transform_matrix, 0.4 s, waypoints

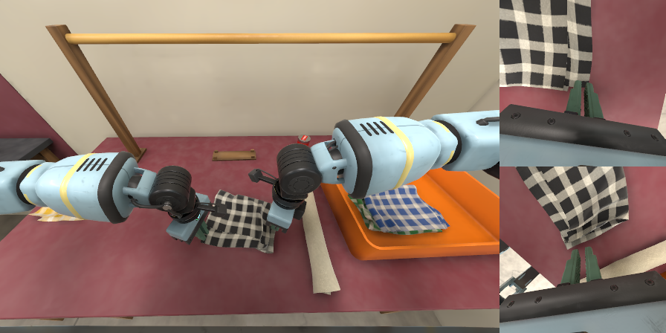R 405 -72 894, 1 6 -100, 92 -39 -2, 10. L 398 135 841, -1 -10 -99, -94 33 -2, 7. Base. Head 0 45. Camera 194 0 1315, 71 0 -70, 0 -100 0
right matrix: 0.394 0.919 0.006 0.405 0.917 -0.393 0.064 -0.072 0.062 -0.020 -0.998 0.894; gripper: 0.010
left matrix: -0.328 -0.944 -0.013 0.398 -0.939 0.328 -0.104 0.135 0.102 -0.022 -0.995 0.841; gripper: 0.007
base: 0.000 0.000 0.000
head: 0.001 0.781

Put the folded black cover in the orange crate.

right matrix: 0.650 0.760 0.010 0.408 0.759 -0.650 0.039 -0.037 0.036 -0.018 -0.999 0.896; gripper: 0.018
left matrix: -0.589 -0.808 -0.020 0.431 -0.804 0.589 -0.087 0.149 0.082 -0.035 -0.996 0.872; gripper: 0.017
